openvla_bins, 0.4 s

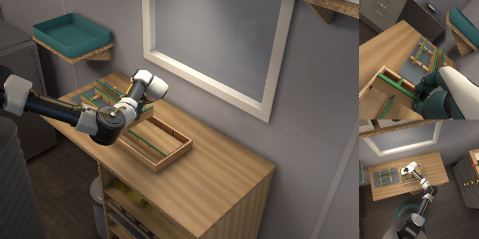R -184 -11 1654, -7 76 65, -71 -49 50, 1, tips 15 40 125, 24 56 125, 6 56 125, -10 43 56, -22 42 51. Base. Camera 1974, 3 -79 -62

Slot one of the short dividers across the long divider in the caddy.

128 133 132 128 128 128 0 128 128 128 128 128 128 128 128 128 128 128 128 128 128 128 128 128 128
